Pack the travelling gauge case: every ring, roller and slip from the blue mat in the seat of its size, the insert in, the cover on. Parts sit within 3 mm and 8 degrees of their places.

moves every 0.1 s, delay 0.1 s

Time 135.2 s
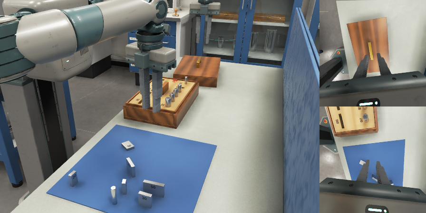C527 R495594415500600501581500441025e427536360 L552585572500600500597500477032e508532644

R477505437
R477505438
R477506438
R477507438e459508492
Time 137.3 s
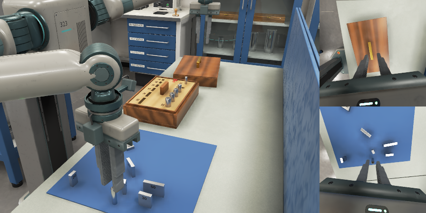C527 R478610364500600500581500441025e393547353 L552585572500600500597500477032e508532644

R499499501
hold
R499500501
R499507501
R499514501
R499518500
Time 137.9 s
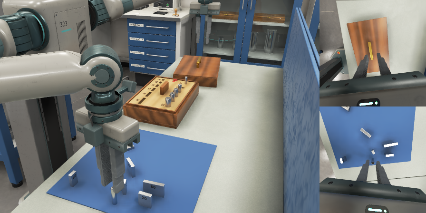C527 R478612364500600500581500441025e393548353 L552585572500600500597500477032e508532644

R499517500
R499511500
hold
hold
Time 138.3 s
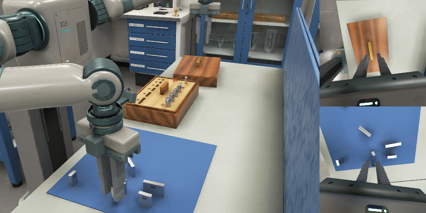C527 R478617364500600500581500441025e393549353 L552585572500600500597500477032e508532644

R499499501499500500475
hold
hold
hold
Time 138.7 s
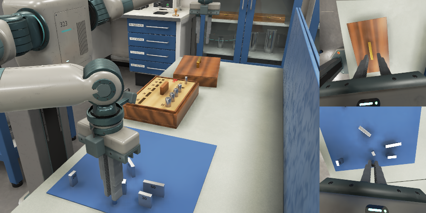C527 R478617364500600500581500441011e393549353 L552585572500600500597500477032e508532644

R500497500
R500488500
R500477502
R502466508
R504460517
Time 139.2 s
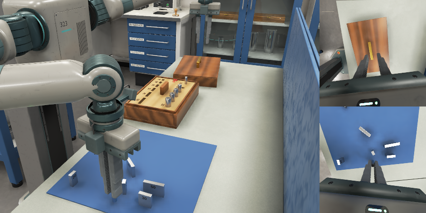C527 R478613364500600500581500441011e394548353 L552585572500600500597500477032e508532644

R510462532e521484502
R515470546
R519480556
R521487560
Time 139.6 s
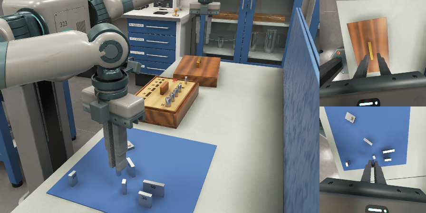C527 R482601375500600499581499441011e402543354 L552585572500600500597500477032e508532644

R521491562501500500500
R520493562e545490510
R520493562
R520493562
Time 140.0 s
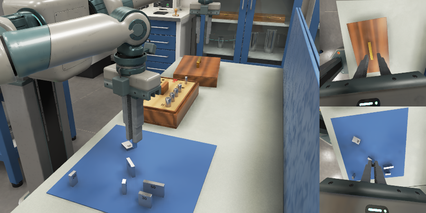C527 R490598399500600499581500441011e417539357 L552585572500600500597500477032e508532644

R521493562
R521493562
R521493562e553489525
R521493562e552487528
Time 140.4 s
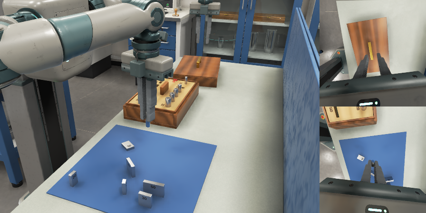C527 R497596418500600499581500441011e436536364 L552585572500600500597500477032e508532644

R520493561
R520493561
R521493561
R521493562
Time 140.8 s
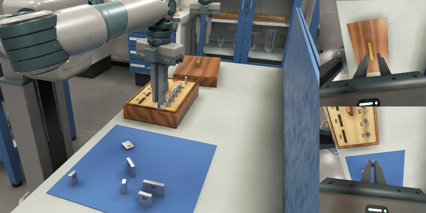C527 R504593440500600499581500441011e454532376 L552585572500600500597500477032e508532644

R521493562
R520493561e544490546
R520493561
R520493561
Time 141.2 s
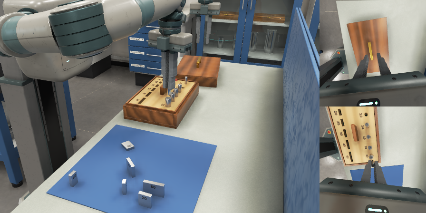C527 R512591462500600499581500441011e469528392 L552585572500600500597500477032e508532644

R520494561
R520495560
R520499560
R519506557
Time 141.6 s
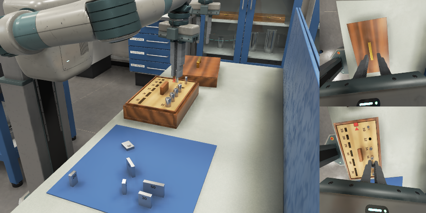C527 R521590486499600499581500441011e482526411 L552585572500600500597500477032e508532644

R515518545
R509528530
R504530515
R501526505
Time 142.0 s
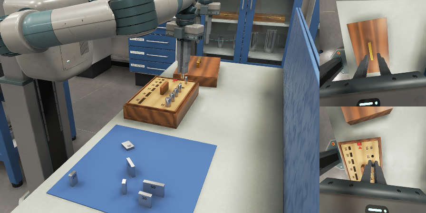C527 R525596498500600499581500441011e488531422 L552585573500600500597500477032e508532644

R499516501
hold
hold
hold
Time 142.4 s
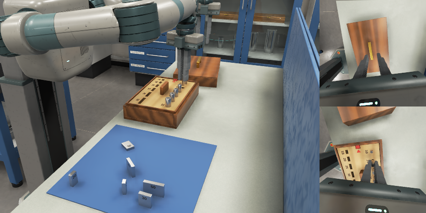C527 R525602499500600500581500441011e489534422 L552585572500600500597500477032e508532644

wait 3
R498499499
R498499498
hold
hold
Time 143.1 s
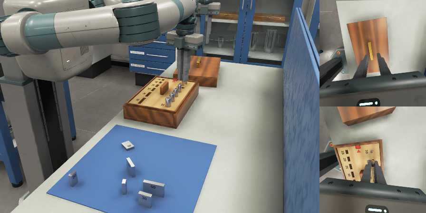C527 R525602499500600500581500441011e488534422 L552585572500600500597500477032e508532644

hold
hold
R499501499
R499503499
R499504499
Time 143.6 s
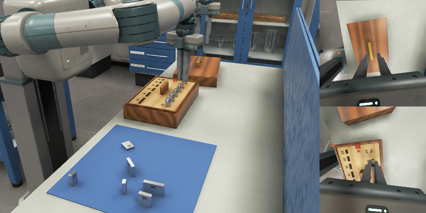C527 R525603498500600500581500441011e488534422 L552585572500600500597500477032e508532644

R499505500
R499505500
R499505500
R499504499
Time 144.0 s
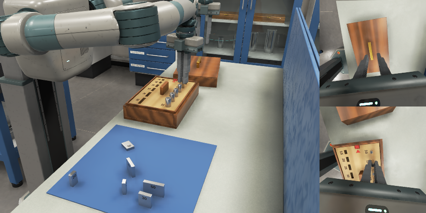C527 R525605499500600500581500441011e489535422 L552585572500600500597500477032e508532644

R499504499
R498504499
R498505499
R498505499
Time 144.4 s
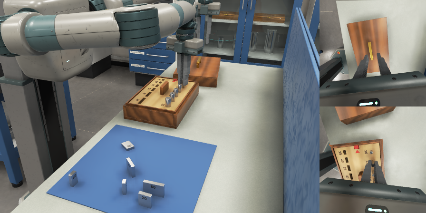C527 R525607498500600500581500441011e489536421 L552585572500600500597500477032e508532644

R499505499
hold
hold
hold
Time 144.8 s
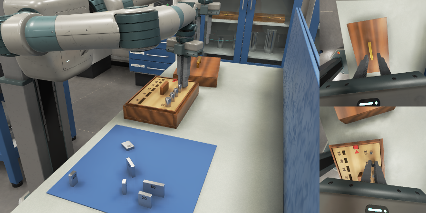C527 R525608498500600500581500441011e489537421 L552585572500600500597500477032e508532644

hold
R498500500500500500510
R498500500500500500508
R499498500
R499489500
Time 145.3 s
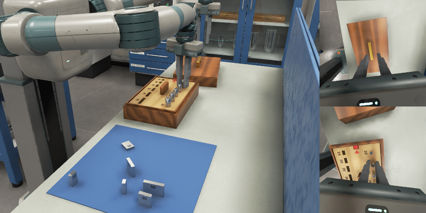C527 R525608499500600500581500441019e489537422 L552585572500600500597500477032e508532644

R499477499
R498464497500499500500e496476500
R496457493500497500500e494473497
R490460478500493500503
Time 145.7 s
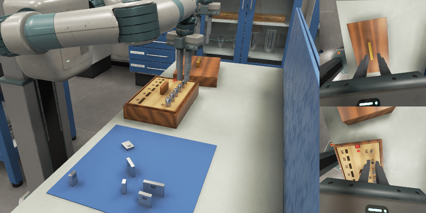C527 R525598498500600500582500442019e488531421 L552585572500600500597500477032e508532644

R484470461500490500500
R479484447500487500500
R477495442500485500500
R476503440500484500500
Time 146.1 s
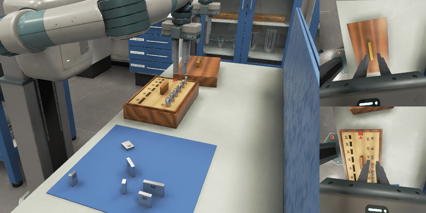C527 R519591482501600500589500455022e480528407 L552585572500600500597500477032e508532644

R476505441500484500500
R476506441500484501500
R476506441499483501500
R476507440499483501500
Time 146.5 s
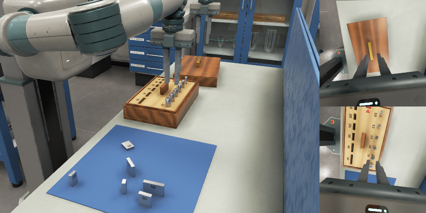C527 R510593459501600500597500476022e468532389 L552585572500600500597500477032e508532644

R476507440499482500500e457512457
R476507440500482500500e454509460
R476507440500482500500
R476506440500483501500
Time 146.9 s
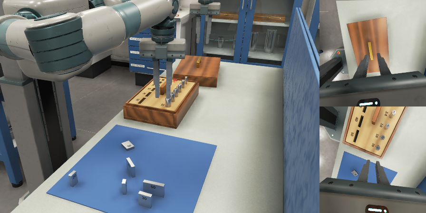C527 R502596438501600500600499497022e451536373 L552585572500600500597500477032e508532644

R476506440499483501500
R477507440499483501500
R476507440499483500500
R476507441500483500500
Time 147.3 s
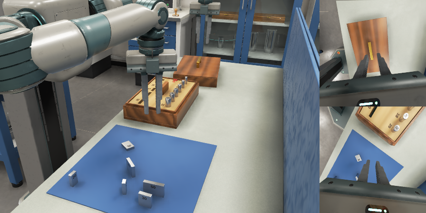C527 R496598420500600500599500516022e433541363 L552585572500600500597500477032e508532644

R476507441500483500500e448508480
R477510442499484500500
R478514444499486500500
R481521454499488500500
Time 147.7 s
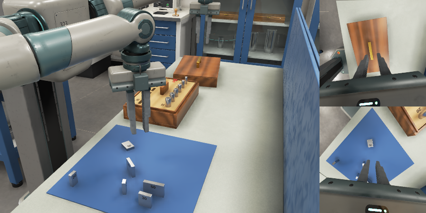C527 R488602399500600500594499534022e415544356 L552585572500600500597500477032e508532644

R486526464500490500500
R491527478499493500500
R495523489499495500500
R498514497
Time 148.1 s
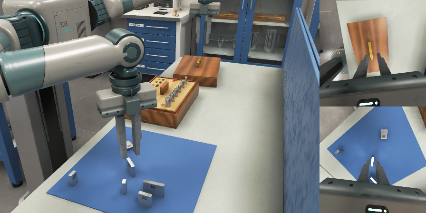C527 R485611390500600500590500544022e407548354 L552585572500600500597500477032e508532644

R499506500
hold
hold
hold
hold
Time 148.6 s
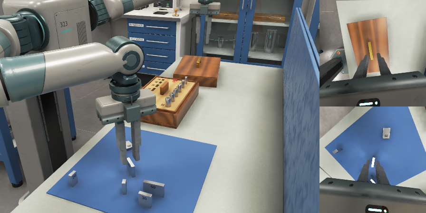C527 R485613390500600500590500545022e407549354 L552585572500600500597500477032e508532644

hold
R500499501
hold
hold
R499499501
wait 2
R499506500
R499512500
R499515500
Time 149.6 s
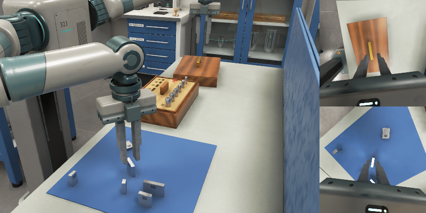C527 R485614390500600500590500545022e407550354 L552585572500600500597500477032e508532644

R499513500
R499509500
hold
hold
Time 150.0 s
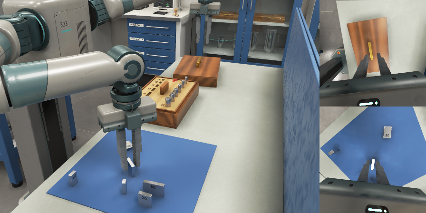C527 R485618390500600500590500545022e407551354 L552585572500600500597500477032e508532644

R499499501500500500478
hold
hold
hold
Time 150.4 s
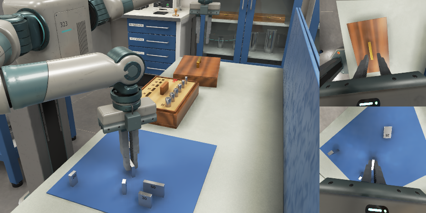C527 R485618390500600500590500545008e407551354 L552585572500600500597500477032e508532644

R499497500
R500488501500501500500
R500477503500502500500
R501468514500505500500e510485502
R501464528500508500500
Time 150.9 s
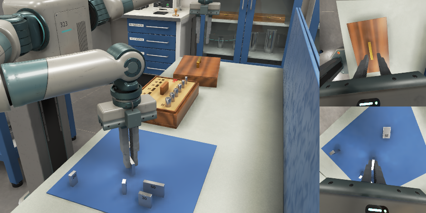C527 R485614390500600500590500543008e408549354 L552585572500600500597500477032e508532644

R503468545500511500500
R504474556500513500500
R505481563500515500500
R504485565501516500500
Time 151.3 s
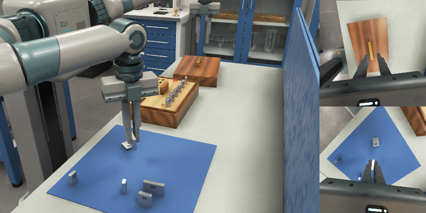C527 R486604406500600499595500531008e419544357 L552585572500600500597500477032e508532644

R504488566501516500500e550487519
R504488567501517500500e552486522
R505488567501517500500e554483527
R505489566501517500500
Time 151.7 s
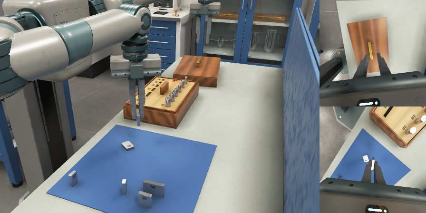C527 R488599432500600499600500508008e437539365 L552585572500600500597500477032e508532644

R505489566501517500500
R504488566501517500500
R504488566501517500500
R504489566500517500500e550480546
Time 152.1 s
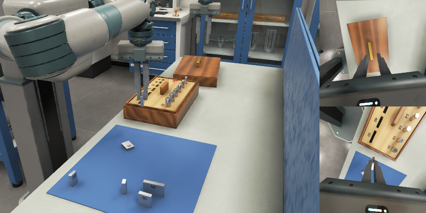C527 R490596452500600500600500490008e456533378 L552585572500600500597500477032e508532644

R504492566500516500500
R504497564501515500500
R503509554501513499500
R502520541501510499500
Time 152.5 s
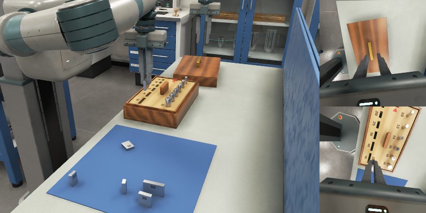C527 R492594475500600499596500471008e472528395 L552585573500600500597500477032e508532644

R500525524501506499500
R500523510501503500500
R499516502
hold
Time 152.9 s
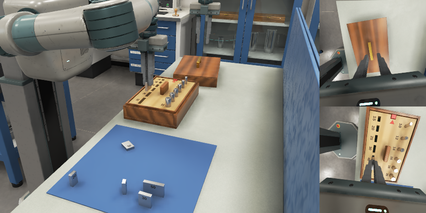C527 R493603483500600500593500464008e477533400 L552585572500600500597500477032e508532644

hold
hold
hold
hold
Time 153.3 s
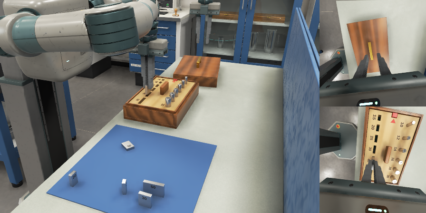C527 R493603483500600500593500464008e477533400 L552585573500600500597500477032e508532644

hold
R498499498
hold
hold
hold
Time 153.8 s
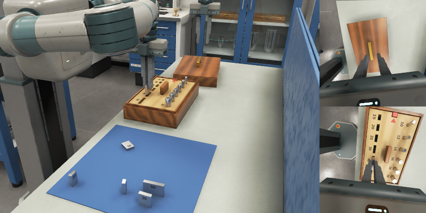C527 R492603483500600500593500464008e477533400 L552585572500600500597500477032e508532644

hold
R499500500
R499502500
R499503500
R499504500
R498505500
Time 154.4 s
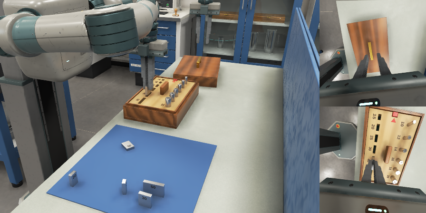C527 R493604483500600500593500464008e477534400 L552585572500600500597500477032e508532644

R498505500
R498505500
R499505499
R499505499
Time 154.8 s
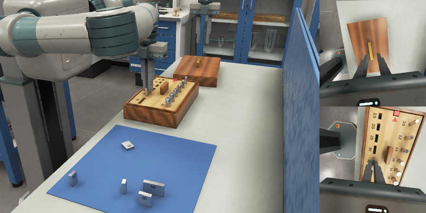C527 R492607483500600500593500464008e477536400 L552585572500600500597500477032e508532644

R499505499
R499504500
R499504500
R499503500
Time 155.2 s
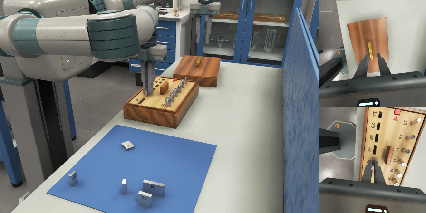C527 R492609483500600500593500464008e478537400 L552585572500600500597500477032e508532644

hold
hold
hold
R499500499500500500510
R499500499500500500508
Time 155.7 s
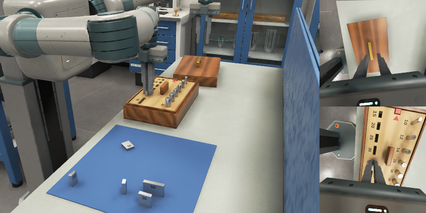C527 R492609483500600500593500464018e478537400 L552585572500600500597500477032e508532644

hold
hold
R498493500
R498483500
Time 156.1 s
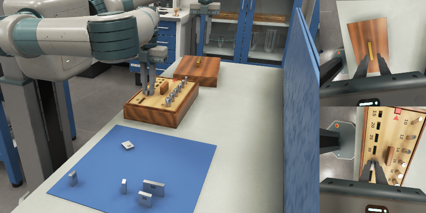C527 R492609483500600500593500464016e478537400 L552585572500600500597500477032e508532644

R499472493500503499500e492479494
R500465481500509499500
R501467464500515500505
R501477449500519500500
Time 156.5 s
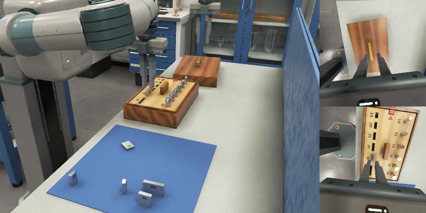C527 R493598476500600500589500454021e473530395 L552585573500600500597500477032e508532644

R502489438500521500500
R502498434500523500500
R502502434500523500500
R502503436500524500500e456508463
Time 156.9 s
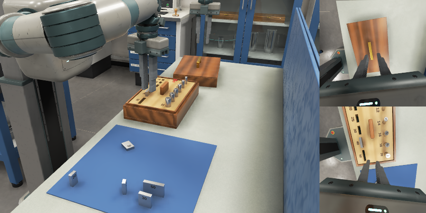C527 R494596456500600500575500434021e457531379 L552585572500600500597500477032e508532644

R502503438499524500500e457506467
R503503439499524500500e460506472
R503503439499523500500e461507475
R503503440499523500500e463507478
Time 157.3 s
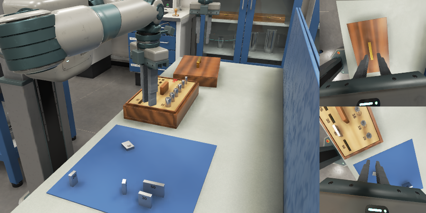C527 R496598435500600500553500415021e442533368 L552585572500600500597500477032e508532644

R502503440499524500500e465507481
R502503440500524500500e466508483
R502503440500524500500e468508485
R502504439499523500500e470506487
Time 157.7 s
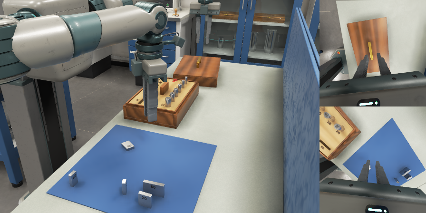C527 R497599414500600501527501404021e430536361 L552585572500600500597500477032e508532644

R502504438499523500500
R503503437499524499500
R503505436499524499500
R503507434499523500500
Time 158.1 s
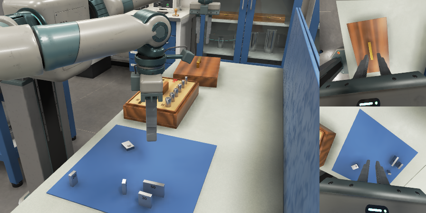C527 R499601389500600500495500400021e420538358 L552585572500600500597500477032e508532644

R502513439499521500500
R502521448499519500500
R501526463499514499500
R501526479499509499500
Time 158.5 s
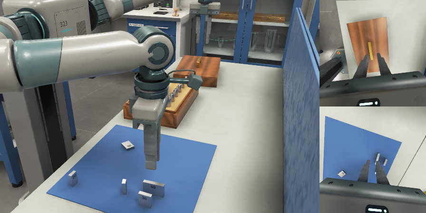C527 R499607373500600501475500403021e416542356 L552585572500600500597500477032e508532644

R499521492499505500500
hold
hold
hold
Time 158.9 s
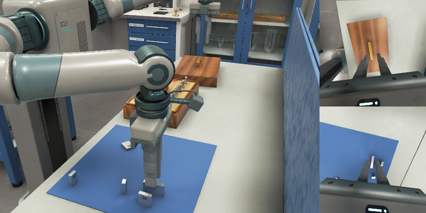C527 R499613371499600500471500404021e416544356 L552585572500600500597500477032e508532644

hold
R499499500
hold
hold
R500499501
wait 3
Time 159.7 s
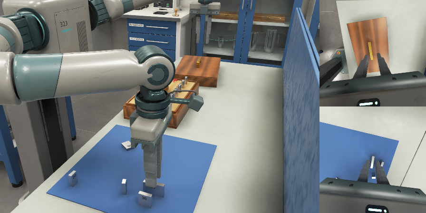C527 R500613371499600500471500404021e416544356 L552585572500600500597500477032e508532644

R499506501
R499512501
R499515501e501504500
R500513501500500499500e501503500
